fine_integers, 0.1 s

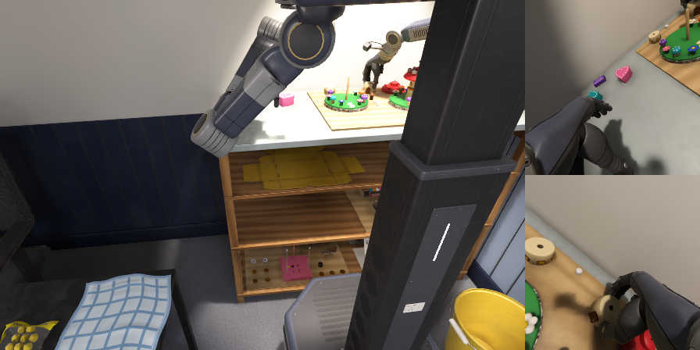R 690 -229 908, 0 0 -100, 100 4 0, 47, tips 15 15 125, 24 77 125, 6 77 125, -10 40 66, -22 39 60. L 407 234 975, 0 0 -100, -100 0 0, 96, tips 15 12 123, 21 -106 124, 4 -106 125, -13 -107 122, -28 -104 102. Base. Camera -532 367 1303, 83 -8 -55, -11 -99 -3
69039,-22872,90784,21740,22661,33,4663,1474,1524,12456,2398,7669,12504,614,7705,12524,-992,3970,6595,-2174,3927,5954,40691,23364,97477,22197,-22197,-18,9600,1504,1198,12309,2111,-10566,12423,401,-10620,12530,-1255,-10690,12154,-2815,-10437,10222,0,0,0

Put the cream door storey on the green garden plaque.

69032,-22874,90789,21740,22662,33,3163,1519,2119,12360,2352,7435,12508,614,7311,12481,-998,3972,6610,-2152,3955,5925,40690,23348,97482,22203,-22202,-7,9600,1504,1198,12309,2111,-10566,12424,401,-10620,12530,-1255,-10690,12154,-2815,-10436,10222,-2,-4,0
